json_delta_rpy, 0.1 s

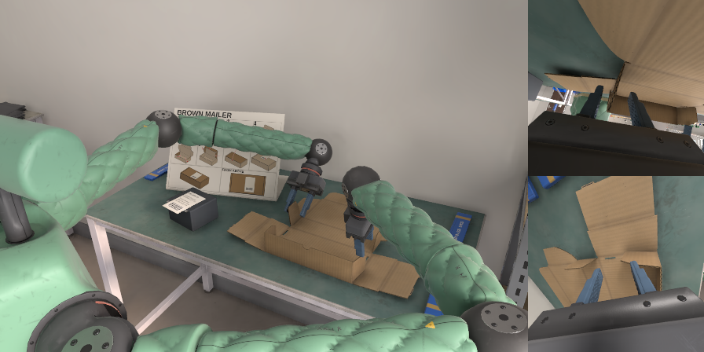R 776 -182 83, 26 8 -96, -92 -27 -27, 50. L 805 105 45, -72 -21 -67, 28 -96 0, 45. Camera -15 -739 770, 57 69 -45, 76 -65 -4

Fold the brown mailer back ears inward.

{"right": {"position": {"x": 0.0, "y": -0.1, "z": 0.0}}, "left": {"position": {"x": 0.4, "y": 0.8, "z": 0.1}}}
